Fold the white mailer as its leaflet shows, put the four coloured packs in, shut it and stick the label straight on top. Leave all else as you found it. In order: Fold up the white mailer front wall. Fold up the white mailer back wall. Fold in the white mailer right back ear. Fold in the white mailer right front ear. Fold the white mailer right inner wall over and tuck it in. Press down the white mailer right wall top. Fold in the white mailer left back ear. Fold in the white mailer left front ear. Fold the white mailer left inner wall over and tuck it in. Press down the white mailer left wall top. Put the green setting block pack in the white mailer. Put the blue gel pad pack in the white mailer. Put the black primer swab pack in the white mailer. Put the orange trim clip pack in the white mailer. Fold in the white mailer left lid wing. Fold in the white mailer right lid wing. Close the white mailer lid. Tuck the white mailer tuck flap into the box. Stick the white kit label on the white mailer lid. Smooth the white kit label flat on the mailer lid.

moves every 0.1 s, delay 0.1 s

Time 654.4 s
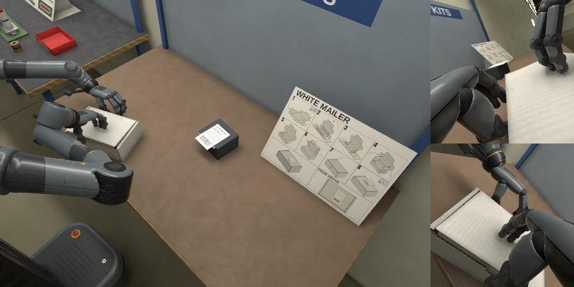C551 R375708437499600498536502593071t517504624i527589625m506593625r484590621e430655349 L387719471536582456414548518032t517478623i526430625m506429624r485429621e269667476

R499506498499500500500
R500506499498500501500m500498500
R500505499498500501500r500501500
R500504499m500500501
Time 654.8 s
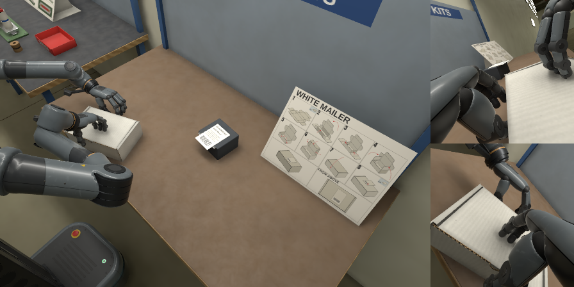C551 R374711436499600497536503593071t517503624i528591625m506591624r484590621e430656349 L387719471536582456414548518032t517478623i526429625m506429624r485429621e269667476

hold
hold
R506487513 L494486516
R512472527 L486471529
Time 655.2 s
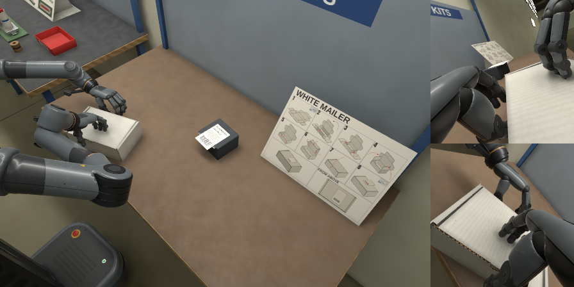C551 R374711436499600497536503593071t517503624i528591625m506591624r483591621e429656349 L387719471536582456414548518032t517478623i526429625m506429624r485429621e269667476

R515467532502500500500e505482518 L480459527e480477508
R516474527506501498500e504486508 L477455514500500500500i500499500m500499500r500499500e476472509
R519482517511502497500 L478455507503500501500
R521488507515502496500 L480461504507500504500t500502500i500498500m500498500r500498500
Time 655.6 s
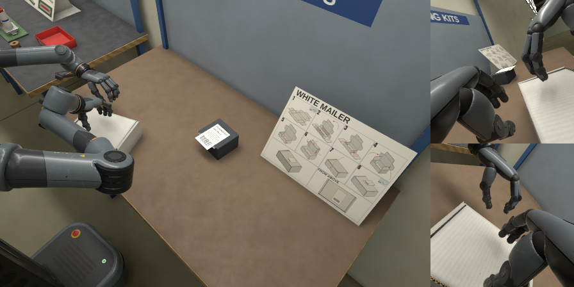C551 R380700448499600500537500593071t517503624i528590625m506591625r483591621e431650354 L380704481536582456414548518032t517478623i526429625m506429624r485429621e261658480

R522492501518502495500 L483468505510500506500
R521494500518502494500 L485473507512500508500t500503500i500497500m500498500r500497500
R521496500519503494500 L485479508514499509500i500498500m500498500
R521496500519503494500 L485483508516499510500t500502500i500498500m500498500r500498500
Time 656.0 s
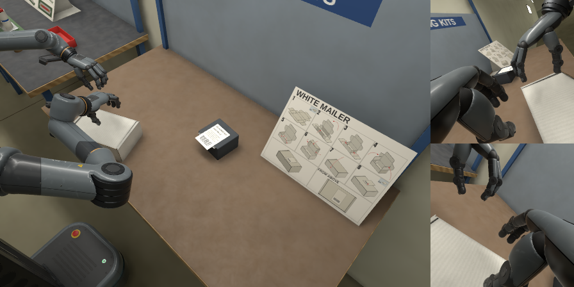C551 R388696451505598520539479590071t517503624i528590625m506591625r483591621e431651344 L372691483531589466411540523036t516479623i526427625m506427624r485427621e253645482

R520497498519502494500 L485488506517500510500
R521497498519502495500e494505475 L486493506517500510500t500502500i500499500m500499500r500499500
R521497499519502495500e494505479 L486500506516500510500m500499500
R521497500519502494500 L486504507516500510500
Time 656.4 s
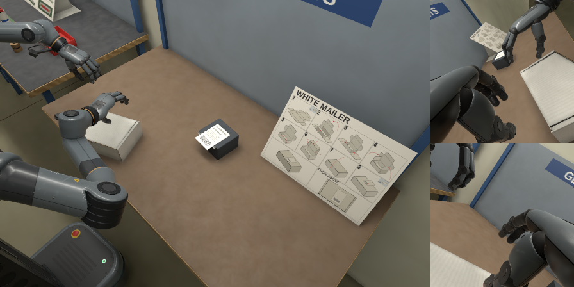C551 R399693451516586549539450577071t517503624i528590625m506591625r483591621e429654333 L365685487515599492406517530040t516482623i526425625m506425624r485425621e249633482

R521498500519503494500 L486509507517500510500
R521498500519503495500 L486511506517499510500
R521497500519502495500 L489510504513499508500
R519498500518502495500 L492507503510500506500
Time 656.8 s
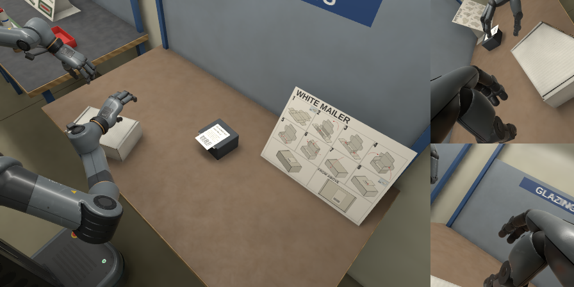C551 R408691452524568569537428558071t517503624i528590625m506591625r483591621e426658326 L358689491500599517405495530042t516483623i526424625m506424624r485424621e248629481

R512499500511501497500 L496504502
R504500501504500499500
hold
L499500500500500500500
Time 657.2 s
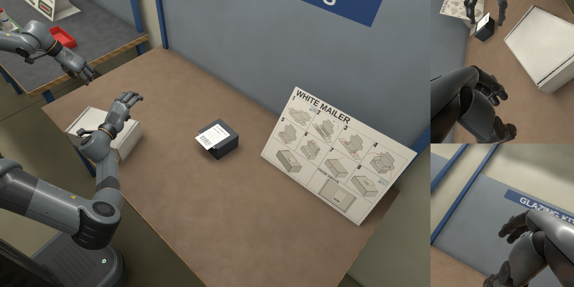C551 R414690453528554579534417544071t517503624i528590625m506591625r483591621e425660325 L356691492495597525405487530042t516483623i526424625m506424624r485424621e248629481

hold
B500500505
B500500514
B500500526
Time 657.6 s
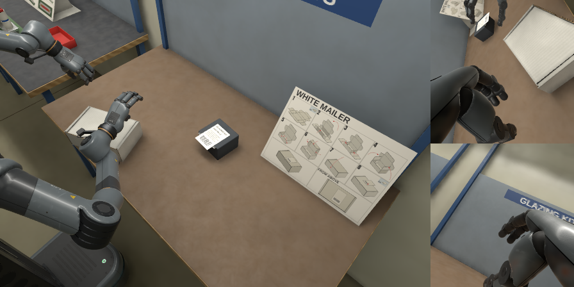C551 R414690453528554579534417544071t517503624i528590625m506591625r483591621e425661325 L355691493495597525405487529042t516483623i526424625m506424624r485424621e248629481

B500500537
R498500501 L498500501 B500500546
B500500554
L499500500 B500500561
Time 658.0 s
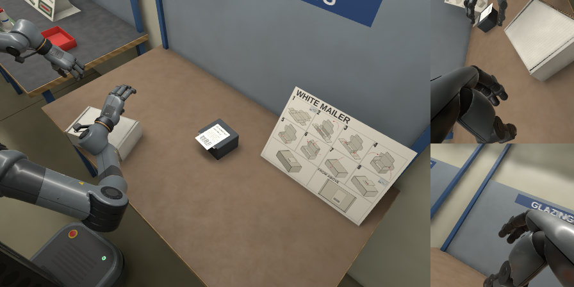C551 R404690464520554582530417548071t517503624i528590625m506591625r483591621e428661337 L342691497492597525403487520042t516483623i526424625m506424624r485424621e236629475

B500500567
R499499500 L499500500 B500500573
B500500578
B500500581
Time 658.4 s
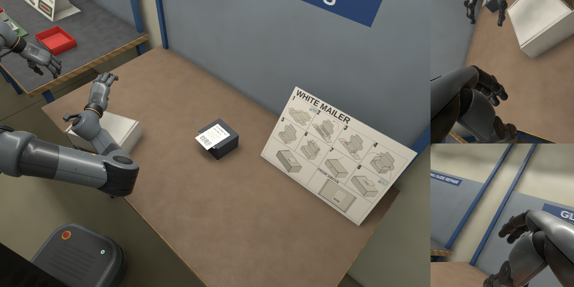C551 R383690481504554584520417552071t517503624i528590625m506591625r483591621e430661362 L316691502488597523401487501042t516483623i526424625m506424624r485424621e216629460

R499500500 B500500582
B500500582
B500500581
B500500579
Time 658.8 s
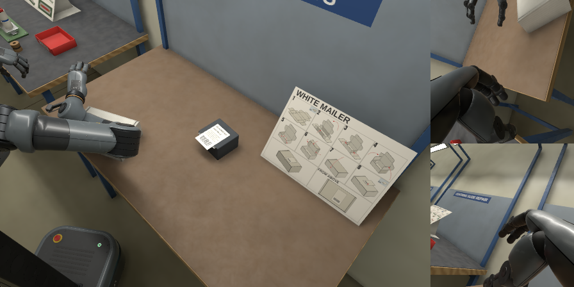C551 R352690496484554583507417556071t517503624i528590625m506591625r483591621e427661392 L282691500483597519403487477042t516483623i526424625m506424624r485424621e195629435

B500500576
B500500570
B500500564
B500500555
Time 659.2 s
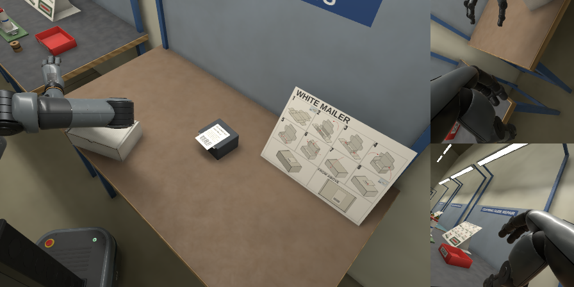C551 R321690503466554577494417556071t517503624i528590625m506591625r483591621e417661418 L251691492479597515411488456042t516483623i526424625m506424624r485424621e182629409

B500500547
R502500500 B500500538
L501500500 B500500528
B500500518
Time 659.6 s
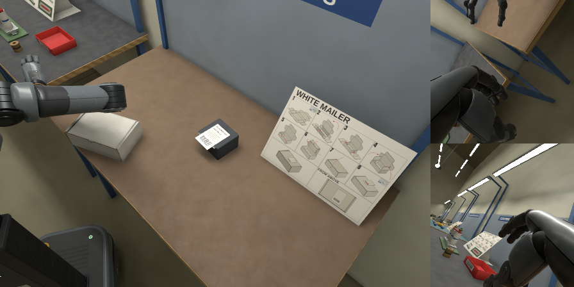C551 R300690504455554571486417554071t517503624i528590625m506591625r483591621e408661434 L233691482477597512418488443042t516483623i526424625m506424624r485424621e176629390

R502500500 L502500501
Re500496502 B493500501
B480500499
B465500500
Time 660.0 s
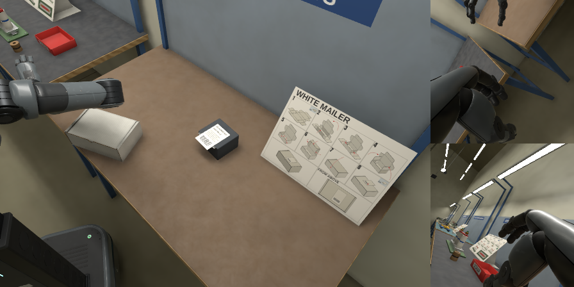C551 R296690504453554569484417554071t517503624i528590625m506591625r483591621e406660437 L230691480477597511420487441042t516483623i526424625m506424624r485424621e176629386

L502496493 B453500500
B444500500
B442500499
B444500500
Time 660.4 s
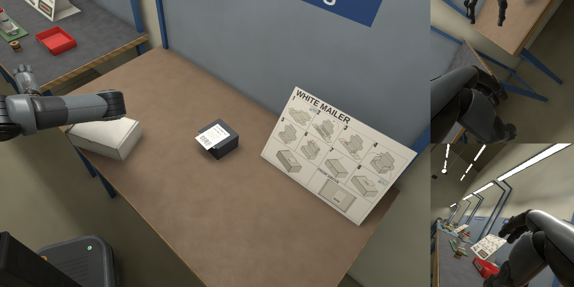C551 R302690485453554569484417554071t517503624i528590625m506591625r483591621e411660419 L235691461477597511420487441042t516483623i526424625m506424624r485424621e181629368

B451500500
B462500500
B477500500
B491500499
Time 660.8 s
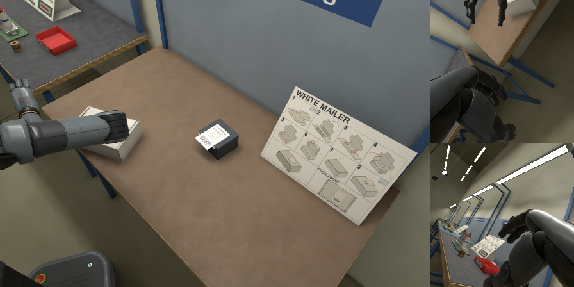C551 R308689464453554570484417554071t517503624i528590625m506591625r483591621e417660399 L242690441477597511420488441042t516483623i526424625m506424624r485424621e187629348

B499500493
B501500482
B501500469
B500500457
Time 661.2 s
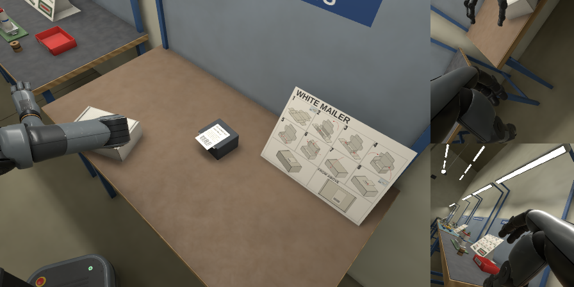C551 R310690463454554570485417554071t517503624i528590625m506591625r483591621e419660395 L243691440477597511420488442042t516483623i526424625m506424624r485424621e188629348

R503498498 L503498498 B500500448
B500500440
R501501501 L501501502 B500500433
B500500427
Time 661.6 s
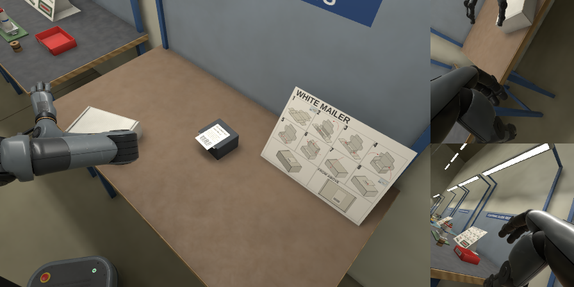C551 R332689462465554577494417556071t517503624i528590625m506591625r483591621e429660379 L263690450479597515412488455042t516483623i526424625m506424624r485424621e193629367

R501500499 B500500423
B500500421
L501499499 B500500419
B500500420
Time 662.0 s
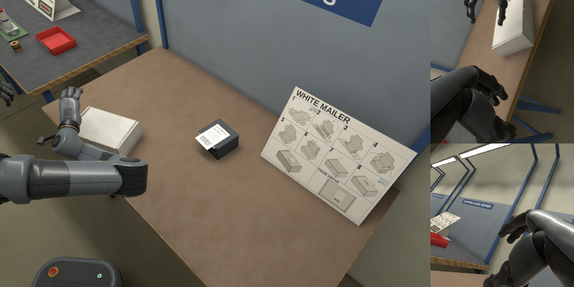C551 R363690456483554582506417556071t517503624i528590625m506591625r483591621e439659352 L293691459483597519404487476042t516483623i526424625m506424624r485424621e206629393

B500500423
B500500428
B500500434
B500500442
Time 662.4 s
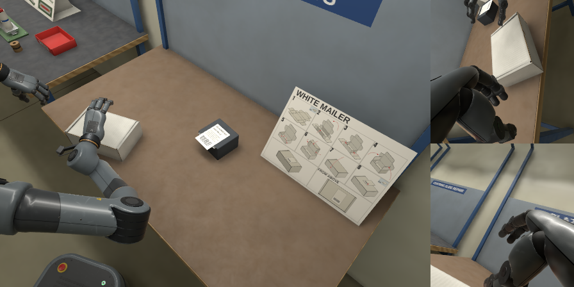C551 R393690442502554584519417553071t517503624i528590625m506591625r483591621e443659324 L325691461487597522401487498042t516483623i526424625m506424624r485424621e226629417

R499499500 B500500451
L499500500 B500500462
L498500500 B500500473
R498500501 B500500484
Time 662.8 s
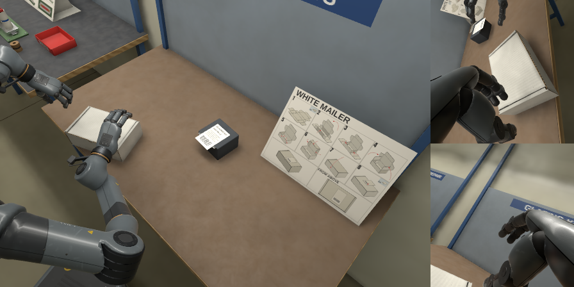C551 R410690429515554583526417549071t517503624i528590625m506591625r483591621e442659305 L346691458491597524402487513042t516483623i526424625m506424624r485424621e241629429

R498500502 L498500501
R499500501
hold
hold
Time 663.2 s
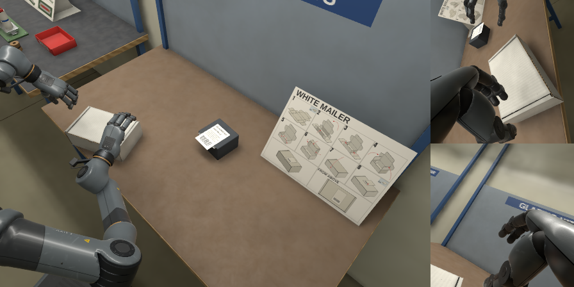C551 R412690426517554582528417549071t517503624i528590625m506591625r483591621e441660301 L349691457492597524402487516042t516483623i526424625m506424624r485424621e244629431

hold
R522503498499504501500m500499500r500499500 L519506511500495500500
R544507497498508501500t500504500i500496500m500495500r500496500 L536513522501490500500
R555510497498510502500r500496500 L537514522501490501500
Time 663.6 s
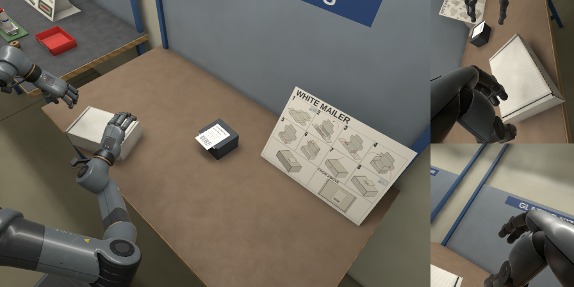C551 R415690426519555582529417548071t517503624i528590625m506590625r483591621e441659301 L351691459491597524402488513042t516483623i526424625m506424624r485424621e247631433

R556510497498510502500t500506500i499494500m500495500r501494500e503489495 L528509516501492500500
R553508496498509502500t500508500m500495500e503489497 L514504508
R551506496498510501500t500505500i499494500m500495500r501494500e503491498
R551507496498510501500t500508500m500495500r500495500
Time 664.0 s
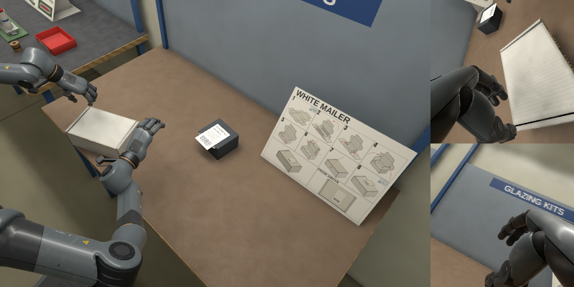C551 R440694425528558577538420546058t517510624i527584625m506584625r484585621e443654298 L364696466488597523401487502042t516483623i526424625m506424624r485424621e259637437

R552508496498510502500t500505500i499494500m500493500r501493500 L499499500500500500500
R554509496498510502500t500509500i500495500 L501500501
R550508497498510501500t500503500i499495500m500494500r500495500
R530505498t500503500i499494500m500495500r500495500
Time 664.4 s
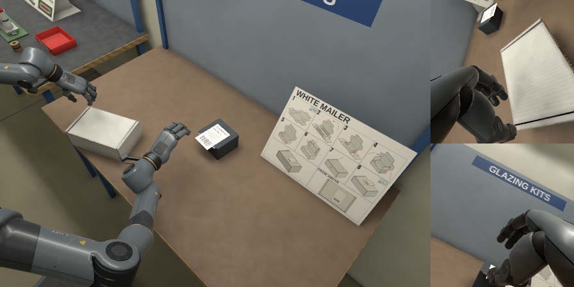C551 R462698423537561570547422542043t517518624i526577625m506576625r485577621e443653298 L363696466488597523401487502042t516483623i526424625m506424624r485424621e259637437

R510501499499502500500t500502499i500498499m500498499
Rt500507499i500496499m500498499
Rt500501500i500499500m500499500
R500502501t500504499i500496500m500498500
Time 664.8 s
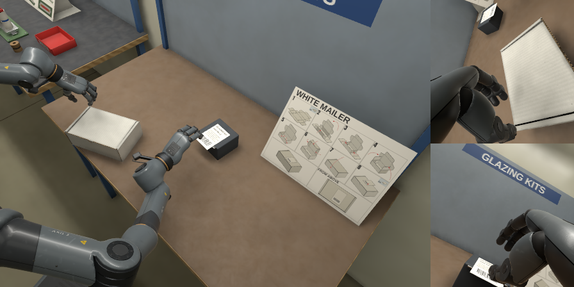C551 R470699422540562567549423541033t517522623i526572624m506572624r485572621e443654299 L363696466488597523401487502042t516483623i526424625m506424624r485424621e259637437

R503514504t500498500i500500501m500500501e499507508
R506527507i500501500m500501500e497514514
R508531508500501500500m500501500e495519515 L500500500
R509527508e495517515
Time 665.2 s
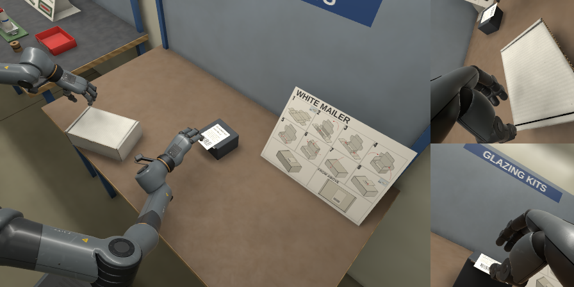C551 R472705424541562567549423541032t517523623i526571625m506571625r485572621e442657302 L363696466488596523401487502042t516483623i526424625m506424624r485424621e259637437

R509518508
R510508509
R510503508
R510500508
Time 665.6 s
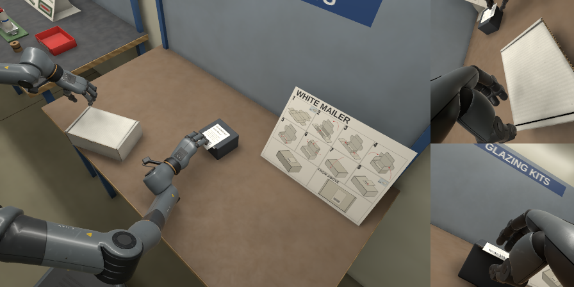C551 R476713428541562567550423541033t517522623i526572624m506572625r485572621e441662308 L363696466488596523401487502042t516483623i526424625m506424624r485424621e259637437

R511499509
R511500508
R506500505
hold
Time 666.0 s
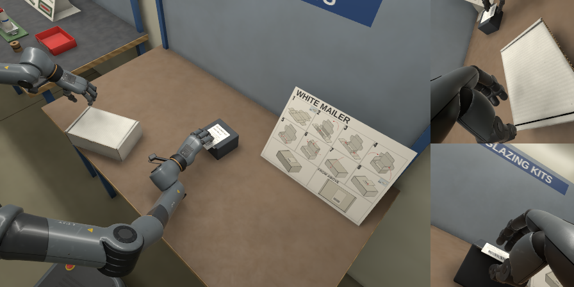C551 R481714431541562567550423541033t517522623i526572624m506572625r485572621e440663311 L363696466488596523401487502042t516483623i526424625m506424624r485424621e259637437

hold
R500499499
hold
R501500499
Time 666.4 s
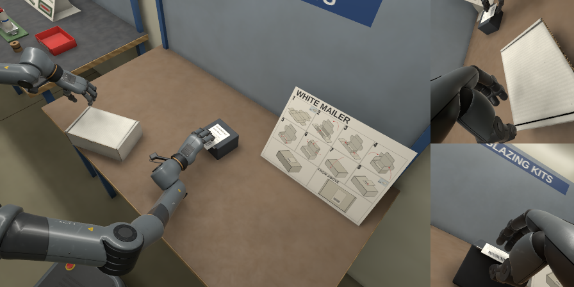C551 R481713432541562567550423541033t517522623i526572624m506572625r485572621e440663312 L363696466488596523401487502042t516483623i526424625m506424624r485424621e259637437

R501500499
hold
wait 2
Rt500504500i500496500m500495500r500495500
hold
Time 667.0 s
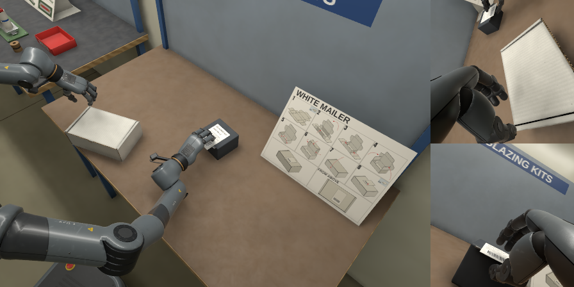C551 R481713432541562567550423541033t517522623i526572624m506572625r485572621e440663312 L363696466488596523401487502042t516483623i526424625m506424624r485424621e259637437

Rt500504500i500496500m500495500r501494500
Rt500503500i500496500m500495500r501494500
Rt500503500i500496500m500495500r501494500
Rt500503500i500496500m500495500r501494500
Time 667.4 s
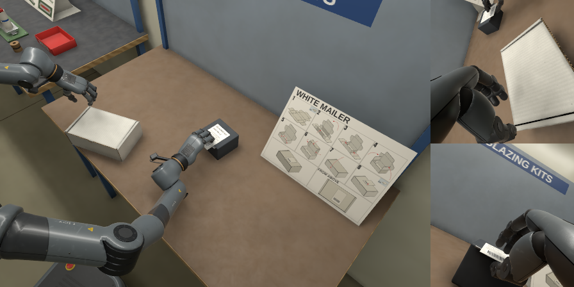C551 R481713432541562567550423541024t517526623i525567624m506566625r486566621e440663312 L363696466488597523401487502042t516483623i526424625m506424624r485424621e259637437

Rt500503500i500496500m500495500r501494500
Rt500503500i500496500m500495500r501494500
Rt500504500i500496500m500495500r501494500
Rt500504500i500496500m500495500r501494499
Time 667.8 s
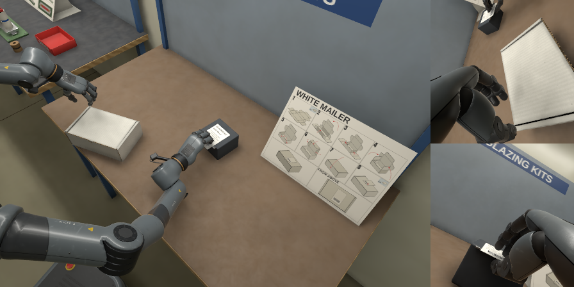C551 R481713432541562567550423541014t517530623i525561625m506559625r487557621e440663312 L363696466488596523401487502042t516483623i526424625m506424624r485424621e259637437

Rt500504500i500495500m500494500r500499499
Rt500499500i500495500r500499499
Ri500495500m500499499
Rt500502500i500498500m500498499
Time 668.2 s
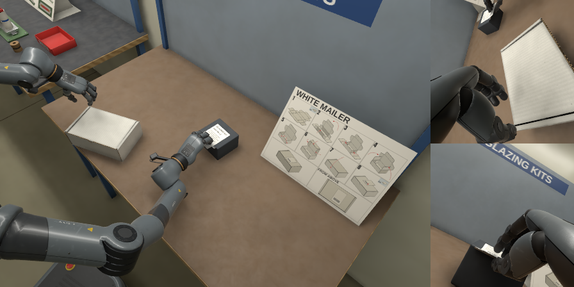C551 R481713432541562567549423541007t517532624i524556625m506554626r487555621e440663312 L363696466488596523401487502042t516483623i526424625m506424624r485424621e259637437

Rt500508499i500498499m500496498
Rt501509498r500499500
hold
Rt500506498i500498499m500493497r500498499
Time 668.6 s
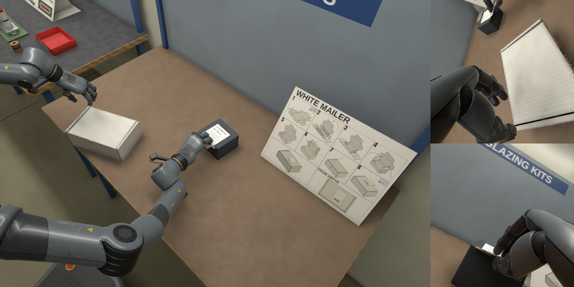C551 R481713431541562567549423541003t517535623i524553624m506555626r487555621e440663311 L363696466488596523401487502042t516483623i526424625m506424624r485424621e259637437

Rt500506499i500497499r500497499
Rt500506498
R501502500500500501500t501507498i500497499m500493497
Rt501508498i500496499m500492497
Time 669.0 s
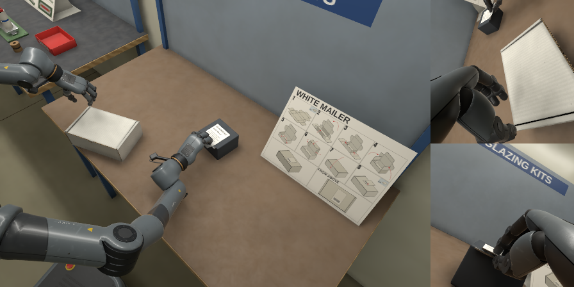C551 R481713432542562567549423541000t517537623i524552624m506555626r487554621e440663311 L363696466488596523401487502042t516483623i526424625m506424624r485424621e259637437

Rt501509497i500496498r500497499
R501500501t501510497
R502495502
R503490503
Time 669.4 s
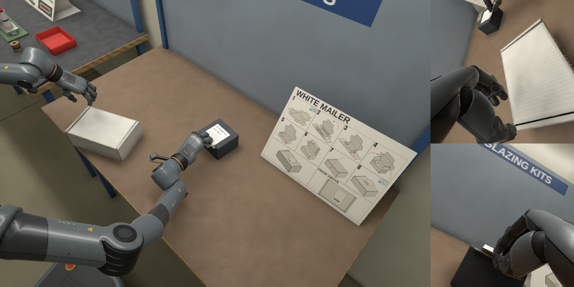C551 R481712432541562567549423540000t517537623i524551623m506554626r487554621e441663311 L363696466488596523401487502042t516483623i526424625m506424624r485424621e259637437

R504488503i500496499
R504485502501500499500i500495498
R504480502502500498500
R504476503502500497500i500494498e505489500
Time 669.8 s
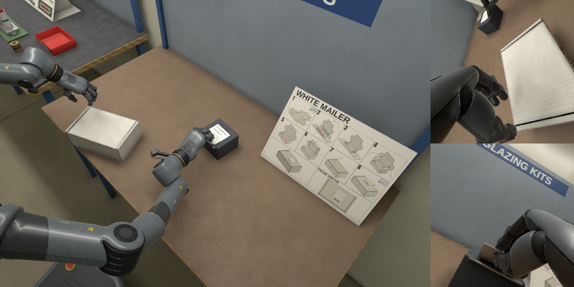C551 R483708433541562567549423540000t517539622i524552624m506551625r487551620e441661311 L363696466488597523401487502042t516483623i526424625m506424624r485424621e259637437

R505473504503500496500
R505470504505500495500
R503470502505500494500
R495469496504500494500
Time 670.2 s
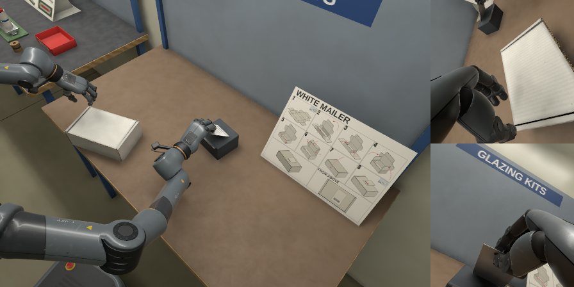C551 R485696434545556570545419536000t517539622i524551624m506551625r487551620e443657311 L363696466488597523401487502042t516483623i526424625m506424624r485424621e259637437

R483469487504500495500
R481476485503500497500
R489488491
hold
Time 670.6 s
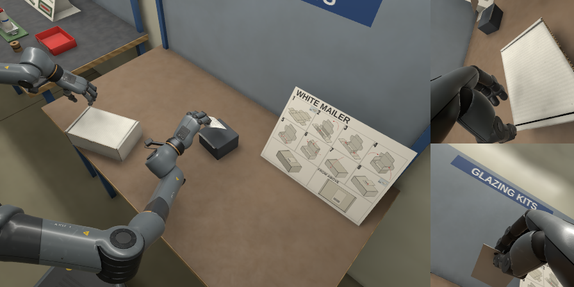C551 R480684431548549573539414532000t517539622i524551624m506551625r487551620e444653304 L363696466488597523401487502042t516483623i526424625m506424624r485424621e259637437

hold
hold
hold
hold
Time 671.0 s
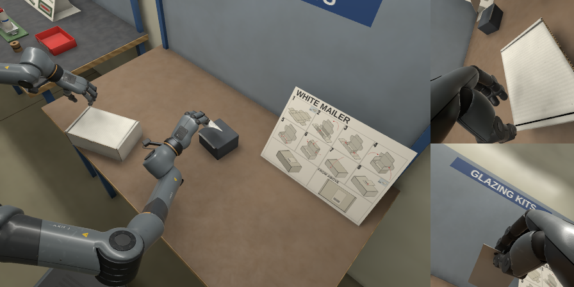C551 R480683430548549573539414532000t517539622i524551624m506551625r487551620e444652304 L363696467488597523401487502042t516483623i526424625m506424624r485424621e259637437

R499499500
hold
hold
hold
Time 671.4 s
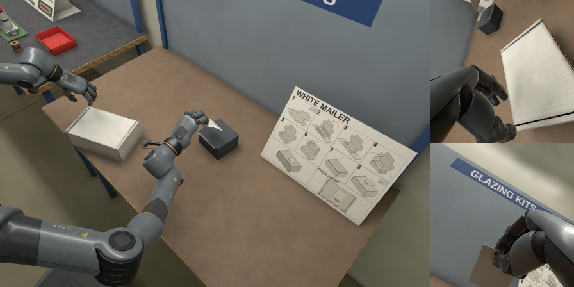C551 R479683430548549573539414532000t517539622i524551624m506551625r487551620e444653304 L363696466488596523401487502042t516483623i526424625m506424624r485424621e259637437

hold
R479501503501497499500 L500500500
R459502506501493499500e499503500
R450503507500492500500e499503500 L500500501
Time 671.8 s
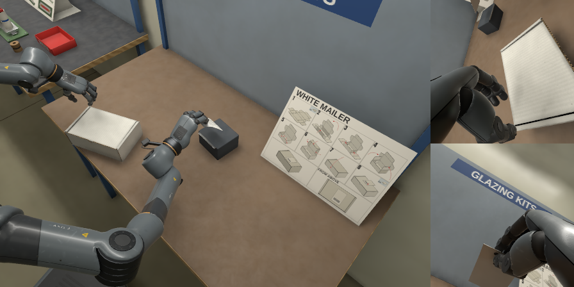C551 R476683431547548574538413532000t517539622i524551624m506551625r487551620e444653304 L363696466488596523401487502042t516483623i526424625m506424624r485424621e259637437

R451502507500492500500e499504502
R451503508500492500500e498507504
R452503508501491500500e498508505
R451503508501491500500e497510506
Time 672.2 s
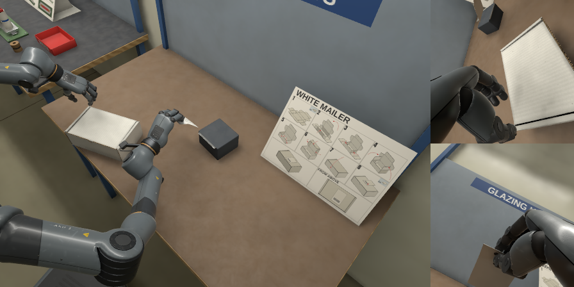C551 R457684433540548578534413536000t517539622i524551624m506551625r487551620e443655305 L363696467488597523401487502042t516483623i526424625m506424624r485424621e259637437

R451503508500492499500e497510508
R451502508500492499500t500508498i499493497e496511510
R452503508501491500500e496511510
R452502508501491500500e495512511
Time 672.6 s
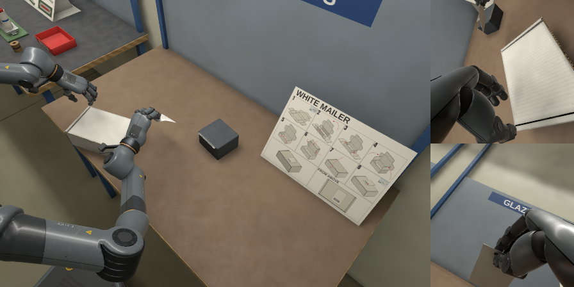C551 R433685437529547583528413539000t517538623i524551624m506551625r487551620e442660308 L363696467488596523401487502042t516483623i526424625m506424624r485424621e259637437

R452503507500492500500e494513513
R451502507500492500500e493514514
R451503508500491500500e493513515
R451502508501491500500e491514517
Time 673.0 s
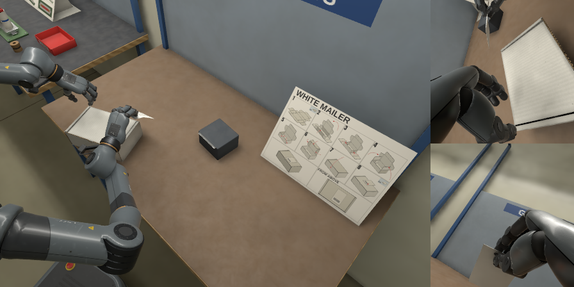C551 R412687441519546587523412542000t517539623i524551624m506551625r487551620e439665313 L363696467488596523401487502042t516483623i526424625m506424624r485424621e259637437

R452502508501492500500e490514518
R452502508500492500500e490513519
R455503507500492500500
R471502504500495500500
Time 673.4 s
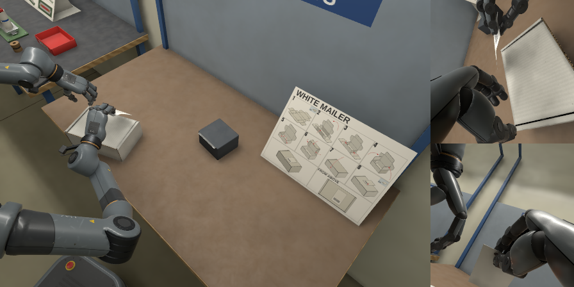C551 R391687444508545589518412544000t517539623i524551624m506551625r487551620e435671321 L363696467488596523401487502042t516483623i526424625m506424624r485424621e259637437

hold
R500500500500499500500
hold
hold
